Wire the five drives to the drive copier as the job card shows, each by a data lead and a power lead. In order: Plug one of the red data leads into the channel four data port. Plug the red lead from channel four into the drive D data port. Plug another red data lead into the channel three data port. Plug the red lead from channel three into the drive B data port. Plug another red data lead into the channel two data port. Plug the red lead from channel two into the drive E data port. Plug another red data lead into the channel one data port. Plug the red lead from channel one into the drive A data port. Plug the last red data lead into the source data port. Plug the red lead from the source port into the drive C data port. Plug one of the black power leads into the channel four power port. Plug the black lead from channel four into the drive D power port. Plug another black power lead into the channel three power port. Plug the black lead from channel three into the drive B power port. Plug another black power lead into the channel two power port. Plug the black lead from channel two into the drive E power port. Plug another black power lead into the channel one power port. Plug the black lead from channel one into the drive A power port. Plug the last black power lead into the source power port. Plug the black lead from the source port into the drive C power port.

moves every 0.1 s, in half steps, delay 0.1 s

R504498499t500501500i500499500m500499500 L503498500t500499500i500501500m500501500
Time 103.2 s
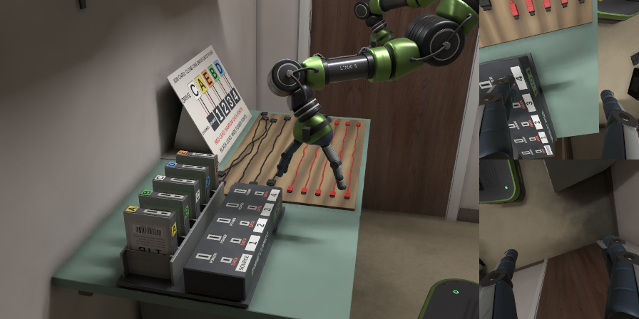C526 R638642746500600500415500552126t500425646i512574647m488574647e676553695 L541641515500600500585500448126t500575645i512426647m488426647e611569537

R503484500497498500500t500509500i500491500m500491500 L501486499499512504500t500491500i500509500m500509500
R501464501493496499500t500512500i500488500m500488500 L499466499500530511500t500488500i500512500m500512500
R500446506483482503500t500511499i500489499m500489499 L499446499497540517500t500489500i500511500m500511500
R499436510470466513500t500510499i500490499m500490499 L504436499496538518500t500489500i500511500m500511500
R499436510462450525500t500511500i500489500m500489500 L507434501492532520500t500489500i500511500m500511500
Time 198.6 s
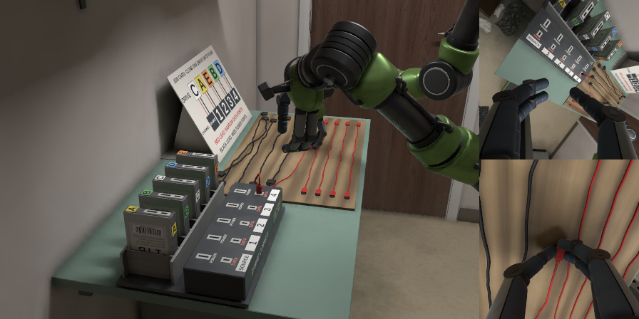C526 R556670627504600505600496503005t500488646i512507645m488513647e630598563 L523595466481592533470462588032t500525646i512476646m488476647e608601440

Ri500502502m500490497
Rt500506498i500501504m500488496
Rt500506499i500500504m500486496
Rt500500501m500498499
Ri500502504m500497498
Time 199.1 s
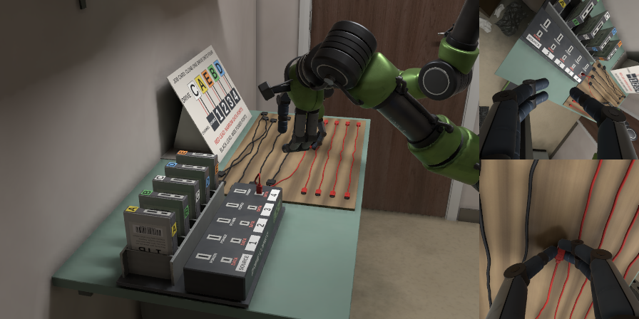C526 R556670627504600504600496503004t500489646i512507645m488513647e630598563 L523595466481592533470462588032t500525646i512476646m488476647e608601440

Rt500501499i500504504m500495497
Rt500503498i500506504m500493497
Rt500504497i500507504m500491497
Rt500505497i500509503m500490496
hold
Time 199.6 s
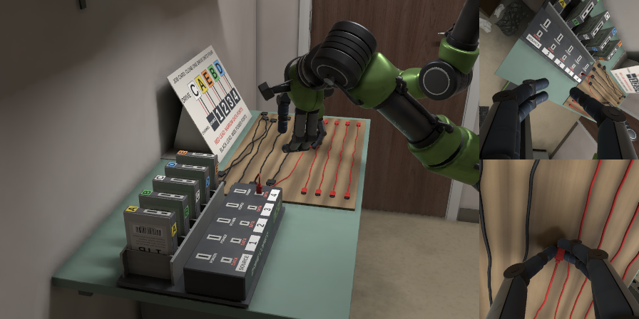C526 R556669627504600505600496503004t500488645i512507647m488513647e630598563 L523595466481592533470462588032t500525646i512476646m488476647e608601440

hold
R503500497t500501501i500498498m500498500
R503494497t500502501i500494496
R503488497t500503502i500492495m500496501
R503484497t500505501i500492495m500494500
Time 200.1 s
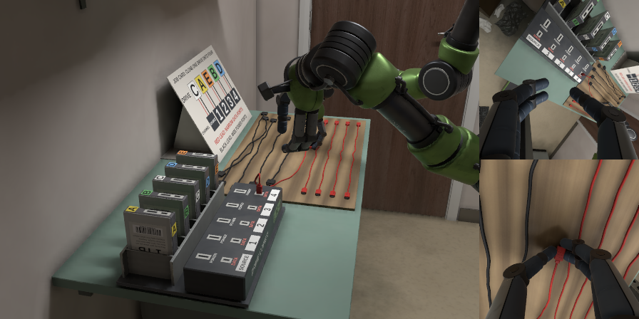C526 R556670626504600504600496503006t500488646i512508646m488513647e630598563 L523595466481592533470462588032t500525646i512476646m488476647e608601440

R503474500t500506499i500498499m500492498
R503466500t500506496i500503502m500490495
R503460500
R501458499
R501466499
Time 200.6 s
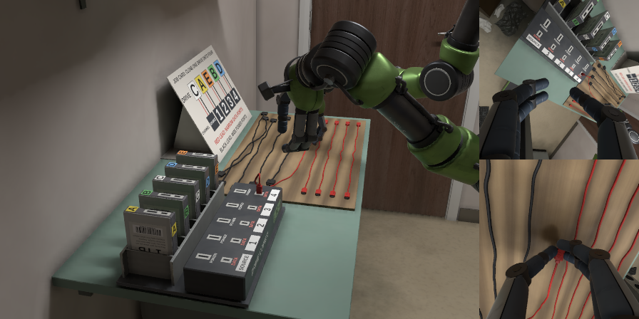C526 R556664626504600504600496503003t500489646i512506645m488513647e631599562 L523595466481592533470462588032t500525646i512476646m488476647e609601440

Rt500501499i500503502m500498499
R501490499i500504503m500497498
Ri500505504m500495498
Rt500503498i500504503m500493497
Rt500505498i500500499m500492497
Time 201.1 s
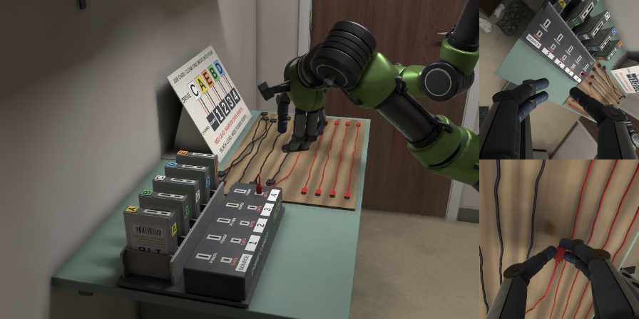C526 R556661626504600504600496503007t500488646i512511649m488513647e631599562 L523595466481592533470462588032t500525646i512476646m488476647e608601440

Rt500506498i500497498m500491497
hold
hold
R501466499 L509502537501506493500
R501434496 L517506578503512486500
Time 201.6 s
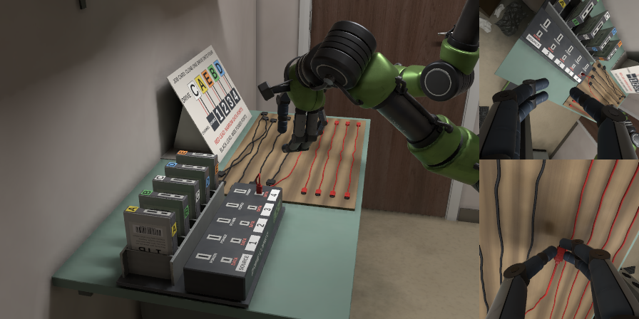C526 R556660626504600504600496503005t500488645i512509647m488513647e631599562 L523595466481592533470462588032t500525646i512476646m488476647e609601440

R498412487496502504500 L523508614504516482500
R497414477489502509500 L527510633504518479500
R494424463480500514500 L532510640503516480500
R492434453476498519500 L533510641501516482500
R491442444473498522500 L534508642503514486500
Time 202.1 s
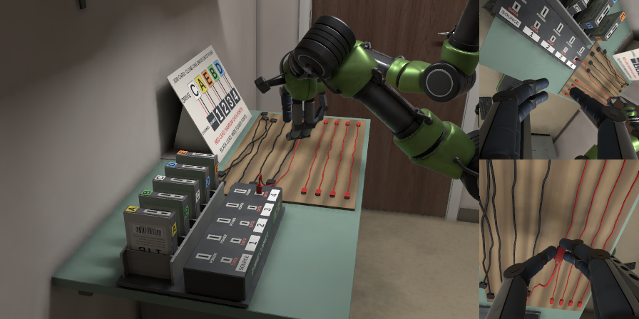C526 R555646623500600500600500502005t500488645i512509647m488513647e632599561 L527597487496593536474465590032t500525646i512476646m488476647e605600442

R491448441472498523500 L536508641501514487500
R489452437471496524500 L536506641501512490500
R489454434468494524500 L539506641501510493500
R489456431468494524500 L539506641501508499500
R492456431468494527500 L542508641501506501500
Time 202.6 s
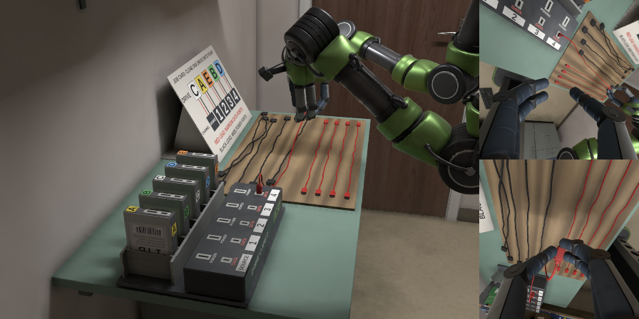C526 R552636611484597480599516503005t500488645i512509647m488513647e635600559 L534599516508593535480467592032t500525646i512476646m488476647e599599448

R493456429468494527500 L543506639500506506500
R493456429468494527500 L544506638502504510500
R492454431466492526500 L544504638502504513500
R493456429466492526500 L544504638503502517500
R493454432466492526500 L546502637503502520500
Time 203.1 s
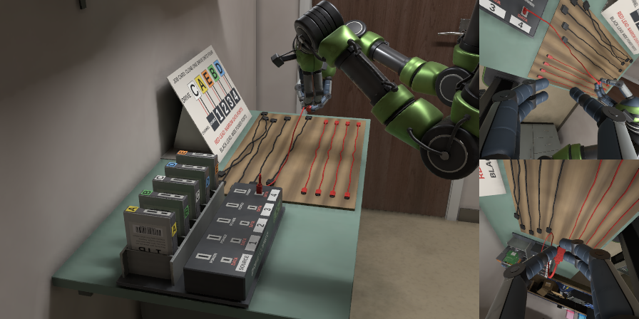C526 R550626595468584457593536501005t500488645i512509647m488513647e640600554 L543601547505594534485467593032t500525646i512476646m488476647e597597460

R495456434468494524500 L546502628503502523500
R498462442472496523500 L541500613505502524500
R499468452476496519500 L535500590505502521500
R501480467 L523500556504502515500
R500488480492498506500 L513500527
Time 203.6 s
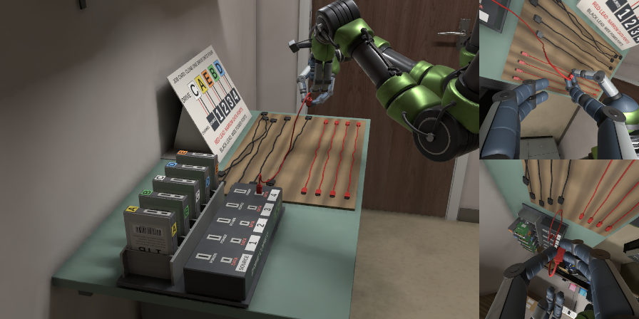C526 R548618584458569441587549496005t500488645i512509647m488513647e643601551 L550601569493593535491464593032t500525646i512476646m488476647e598595469

R500494492
R500498494499500501500
R501498499
L501498499
hold
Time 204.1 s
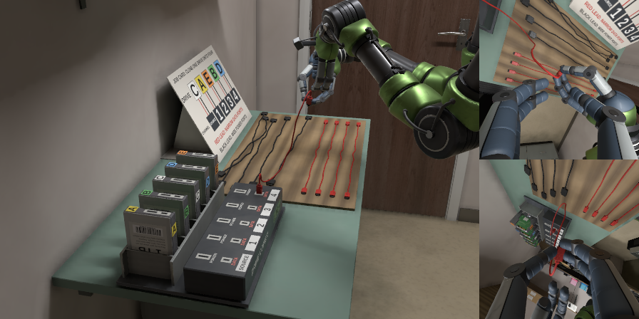C526 R548617582457566438586552495005t500488645i512509647m488513647e643601550 L552602573490593537493463593032t500525646i512476646m488476647e599595470

hold
hold
hold
L499518501
L496536507501500499500
L495552514
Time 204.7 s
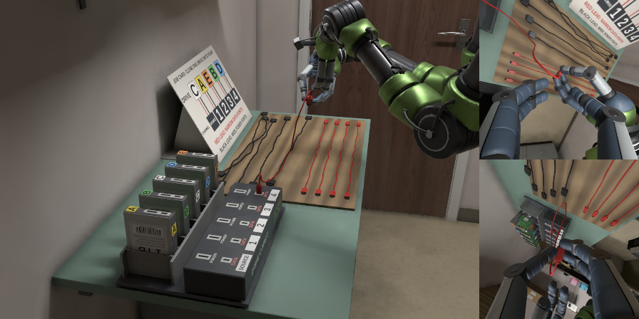C526 R548617582457566438586552495005t500488645i512509647m488513647e643601550 L552602574490592537493463592032t500525646i512476646m488476647e599595470

L493554516
L495548514
L496540510
L499528504
R501498496 L499516501
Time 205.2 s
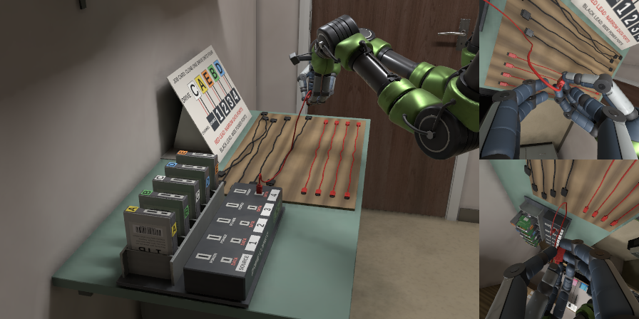C526 R548617582457566438586552495005t500488645i512509647m488513647e643601550 L550612577491592537493462592032t500525646i512476646m488476647e599595469

L500508500
L501502499
hold
hold
hold
hold
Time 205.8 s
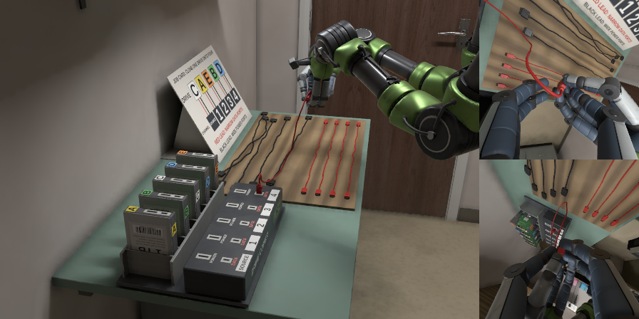C526 R548617582457566438586552495005t500488645i512509647m488513647e643601550 L550615577490592537493462592032t500525646i512476646m488476647e599595469

R501498496 L501498496
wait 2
Rt500501500i500499499m500498499 L501498496t500495500i500505500m500505500
Rt500502500m500497499
Rt500503500m500495499 Lt500495500m500505500
Rt500505499i500498499m500494498 Lt500495500i500505500m500505500
Rt500506498i500497498 Lt500495500i500505500m500505500
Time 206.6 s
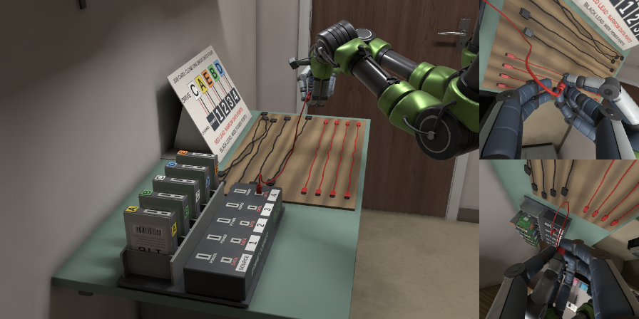C526 R548617582457566438586552495006t500488646i512509647m488513647e643601550 L550615577490592537493462592022t500520646i512481646m488481647e599595469

Rt500507497i500496498m500493497 Lt500495500i500505500m500505500
Lt500495500i500505500m500505500
Lt500495500i500505500m500505500
Lt500495500i500505500m500506500
Rt500500499i500498500m500494498 Lt500499500i500505500m500501500
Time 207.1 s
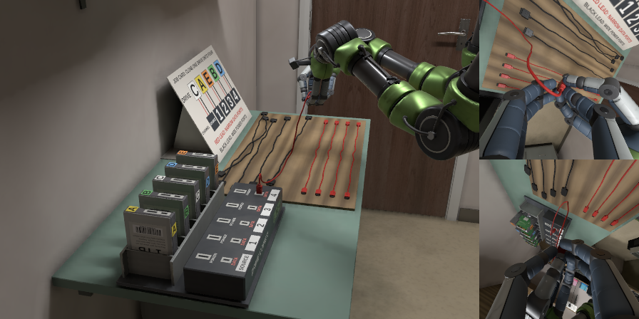C526 R548617582457566438586552495005t500489646i512509647m488513647e643601550 L550615577490592537493462592008t500512646i512488647m488487647e599595469

Ri500497500 Li500505500m500500499
Rt500501499i500496500 Li500505500
Rt500504499i500497499 Lt500497499i500501500m500504499
Rt500506498 Lt500493497i500502498m500507498
Rt500507498i500500499 Lt500491497i500503498m500508498
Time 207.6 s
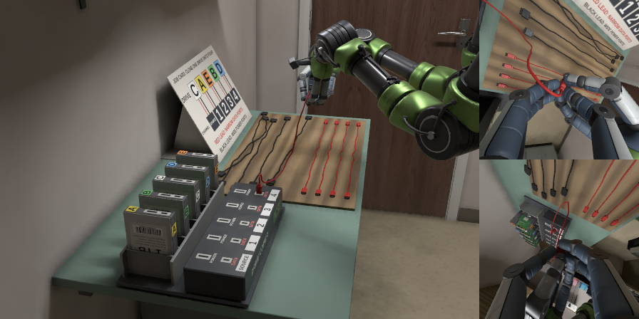C526 R548617582457566438586552495005t500487646i512507647m488512647e643601550 L550614577490592537493462592004t500511646i512492647m488488647e599595469

Lt500492497i500505498
Rt500503500i500501500m500497499 Li500505498m500506498
Ri500501499
Rt500503499m500497499
R503498500t500501499i500499500m500499500 Lt500494498
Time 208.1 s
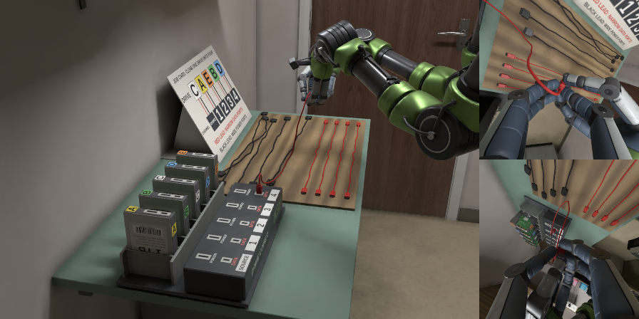C526 R548617582457566438586552495006t500488646i512509646m488513647e643601550 L550615577491592537493462592003t500510645i512492647m488489647e599595469

R504498504t500499499i500500501m500501500
R507500513t500498500i500502501m500502500
R512500520t500497500i500504500m500504500
R512500525t500496500i500505500m500505500 Li500506497m500503499
R515500528t500489500i500513500m500511500 Li500508497m500503499
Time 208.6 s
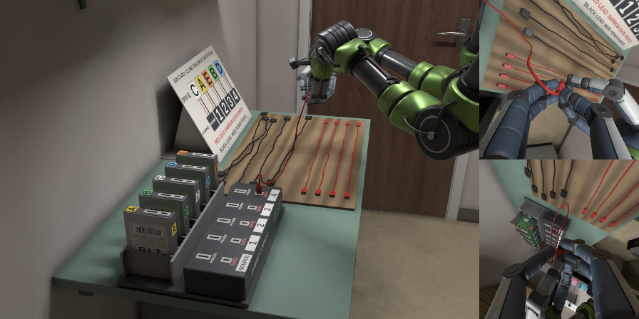C526 R549617584457566438586552495011t500485646i512511647m488516647e643601551 L550614577490592537493462592000t500509645i512491647m488493645e599595469

R513502530t500482500i500520500m500518500
R513502530t500477499i500525499m500523499
R513504530t500481499i500521499m500518499
R513502527
R510502518i500506500
